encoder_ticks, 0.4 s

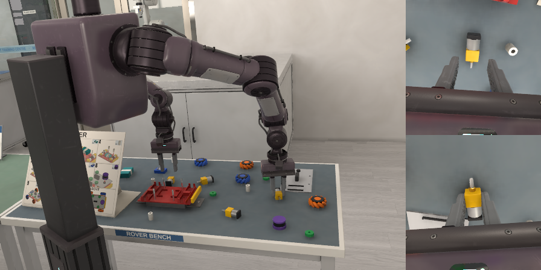R joints 71 25 -117 54 -51 5 82, 541 -241 823, 0 0 -100, -69 73 0, 23. L joints 80 37 -125 98 -50 -13 2, 399 182 866, 0 0 -100, -54 84 0, 44. Torso joints 885. Base. Camera -490 -967 1482, 65 69 -32, 70 -71 -9
2852,2333,718,2663,1467,2101,2976,23,2963,2464,623,3165,1481,1898,2068,44,885,0,0,2048

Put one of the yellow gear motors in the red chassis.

2915,2413,751,2867,1406,2022,3070,0,2963,2465,623,3167,1481,1897,2069,44,885,0,0,2048
